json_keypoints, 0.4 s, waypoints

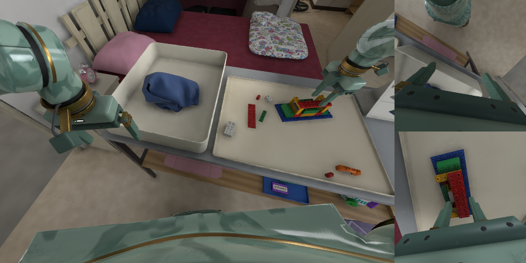R 517 -507 104, 1 1 -100, -100 -4 -1, 41. L 357 192 195, 0 0 -100, 0 100 0, 110. Base. Camera 170 -6 511, 51 -4 -86, -8 -100 0
{"right": {"points": [516.5, -507.7, 224.1, 547.8, -505.8, 104.3, 487.0, -508.2, 103.9]}, "left": {"points": [357.5, 192.4, 314.9, 357.3, 257.4, 194.9, 357.4, 127.4, 194.8]}, "base": [0.0, 0.0, 0.000]}

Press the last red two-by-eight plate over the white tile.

{"right": {"points": [521.6, -405.0, 243.5, 547.8, -389.8, 123.5, 494.6, -419.2, 123.5]}, "left": {"points": [357.0, 192.7, 314.8, 357.0, 257.7, 194.9, 357.0, 127.7, 194.8]}, "base": [0.0, 0.1, 0.001]}
